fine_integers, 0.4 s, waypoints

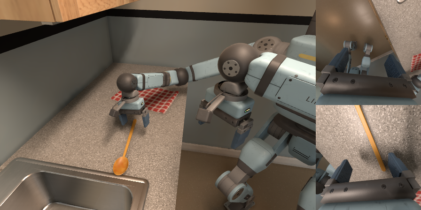R 645 -444 967, -4 20 -98, 58 -79 -18, 94. L 582 -94 1152, 0 0 -100, 0 -100 0, 94. Camera 915 103 1456, -48 -68 -56, -82 57 2
64509,-44389,96722,-27981,-9092,-362,9400,58247,-9375,115180,-31411,6,3,9400

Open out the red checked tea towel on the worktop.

71405,-38908,98419,-28498,-13162,-58,9400,58226,-9365,115199,-31415,8,5,9400
